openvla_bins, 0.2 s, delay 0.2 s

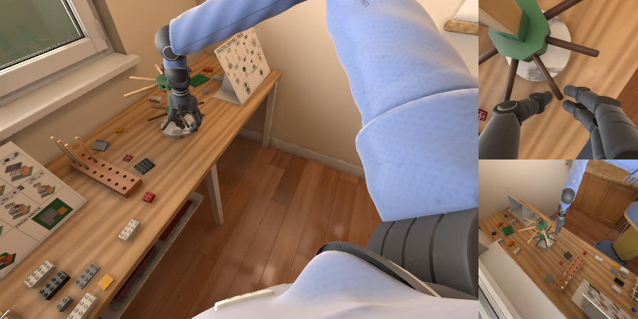R -222 -144 896, -9 53 84, 100 8 5, 18, tips 0 -21 176, 15 19 178, -15 19 178. Base. Camera 689, 0 -65 -76

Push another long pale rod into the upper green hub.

125 129 127 128 132 132 30 128 128 128 128 128 128 128 128 128 128 128 128
